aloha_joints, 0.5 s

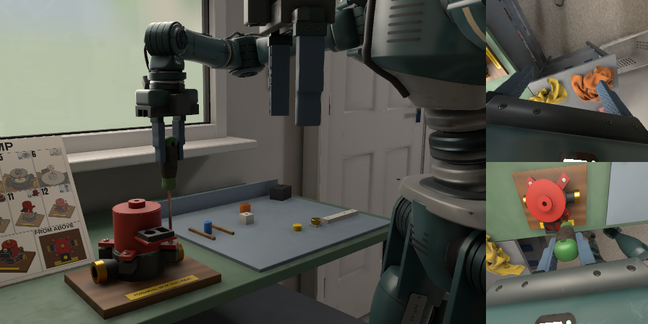R joints 75 37 -78 97 78 -94 -71, 475 -156 253, 0 0 -100, -77 -63 0, 31. L joints 102 72 -90 127 100 -97 56, 345 282 365, 0 0 -100, 0 100 0, 110. Torso joints 493. Base. Camera 451 739 393, -12 -98 -17, -99 13 0
[1.786, 1.256, -1.571, 2.221, 1.749, -1.693, 0.977, 1.00, 1.302, 0.646, -1.358, 1.691, 1.364, -1.645, -1.243, 0.28, 0.493, 0.000, 0.000, 0.000]

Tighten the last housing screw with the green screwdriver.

[1.785, 1.256, -1.572, 2.221, 1.747, -1.691, 0.975, 1.00, 1.247, 0.622, -1.284, 1.666, 1.310, -1.688, -0.052, 0.20, 0.494, 0.000, 0.000, 0.000]
